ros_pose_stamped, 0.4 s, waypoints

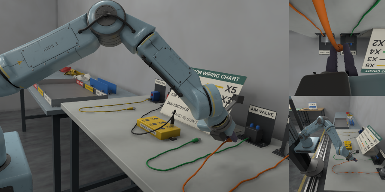R 704 -333 89, 76 -4 -65, -10 98 -17, 12. Base. Camera 110 -685 351, 57 79 -23, 82 -57 7
pose: {position: {x: 0.7042, y: -0.3330, z: 0.0892}, orientation: {x: -0.079, y: 0.906, z: -0.058, w: 0.412}}
gripper: {position: 0.0121}
base: {forward: 0.0000, left: 0.0000, turn_left: 0.000}

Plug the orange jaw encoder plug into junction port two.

pose: {position: {x: 0.6973, y: -0.2661, z: 0.1499}, orientation: {x: -0.418, y: 0.816, z: -0.197, w: 0.346}}
gripper: {position: 0.0003}
base: {forward: 0.0000, left: 0.0002, turn_left: 0.000}
